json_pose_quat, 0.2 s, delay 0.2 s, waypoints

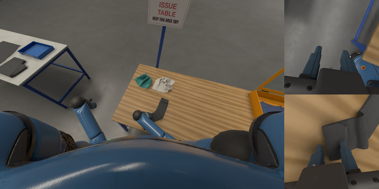R 342 -60 33, 16 -41 -90, 32 -84 44, 35. L 400 403 192, 32 15 -93, -15 -97 -21, 42. Base. Head 0 60. Camera 97 0 898, 50 0 -87, 0 -100 0
{"right": {"position": [0.342, -0.060, 0.033], "rotation": [0.223, 0.958, 0.177, 0.042], "gripper": 0.035}, "left": {"position": [0.400, 0.403, 0.192], "rotation": [0.094, -0.979, 0.092, -0.157], "gripper": 0.042}, "base": [0.000, 0.000, 0.000], "head": [0.001, 1.048]}

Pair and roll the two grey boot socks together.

{"right": {"position": [0.343, -0.064, 0.024], "rotation": [0.237, 0.954, 0.177, 0.044]}, "left": {"position": [0.401, 0.402, 0.192]}, "head": [0.003, 1.046]}
